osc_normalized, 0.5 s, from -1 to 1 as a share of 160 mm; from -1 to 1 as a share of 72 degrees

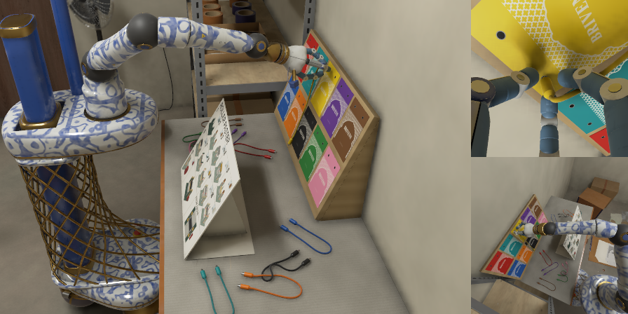R 775 -136 328, 89 17 -41, -31 90 -31, 22, tips 0 -20 147, 16 9 147, -16 9 147. Base. Camera 328 -1496 963, 10 81 -57, 99 -12 -1

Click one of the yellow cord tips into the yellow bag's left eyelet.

[-0.014, -0.024, 0.038, -0.011, -0.023, -0.042, 0.72, 0.000, 0.000, 0.000, 0.000, 0.000, 0.000, 0.000, 0.000, 0.000, 0.000, 0.000, 0.000]
